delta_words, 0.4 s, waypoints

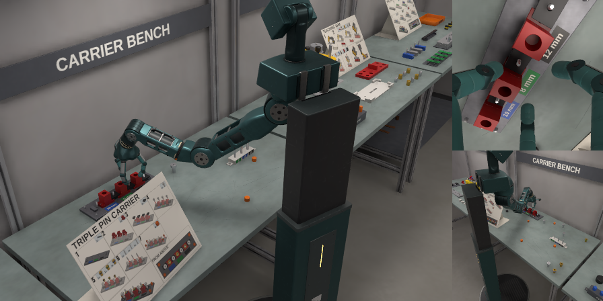R -393 1090 1609, -1 100 0, 76 0 -64, 63, tips 0 -40 153, 34 20 153, -34 20 152. Base. Camera 1174, -1 52 85, 100 1 0

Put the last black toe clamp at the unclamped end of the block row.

R right 0 tipaway 0 open 1t500500500i500500500m500500500 B502500503
